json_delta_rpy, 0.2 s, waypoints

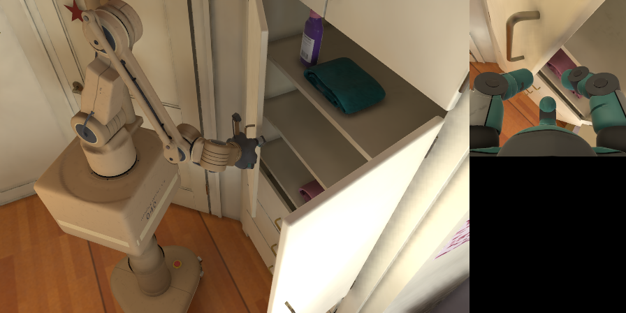R 469 132 1324, 24 78 -58, 94 -34 -6, 37, tips 0 -30 120, 25 14 119, -24 14 119. Camera 680 -637 2171, -22 63 -74, 95 32 -1

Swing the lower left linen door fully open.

{"arm": {"position": {"x": 54.8, "y": 11.4, "z": -6.9}, "rotation": {"roll": 1.3, "pitch": 2.9, "yaw": 8.1}, "thumb": {"thumb_x": 0.0, "thumb_y": -0.1, "thumb_z": 0.1}, "index": {"index_x": 0.1, "index_y": 0.2, "index_z": -0.5}, "middle": {"middle_x": 0.1, "middle_y": 0.3, "middle_z": 0.3}}}
